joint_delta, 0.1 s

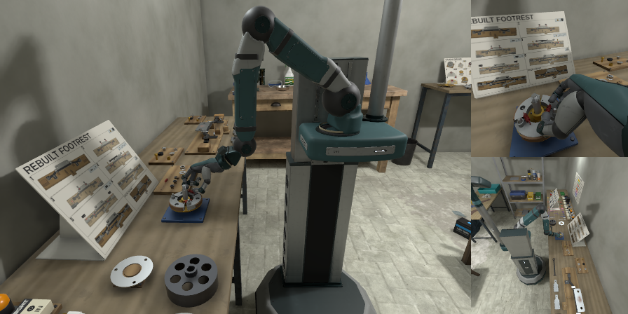R joints 82 44 134 -54 60, 165 -492 61, 58 -41 -70, -58 -81 0, 14, tips 17 26 107, 18 66 108, 6 44 68. Torso joints 699. Base. Camera 940 -303 508, -92 -4 -39, -3 100 -4

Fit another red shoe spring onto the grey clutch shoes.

R500502499499500497t500502499i501496498m500500499 B500500500
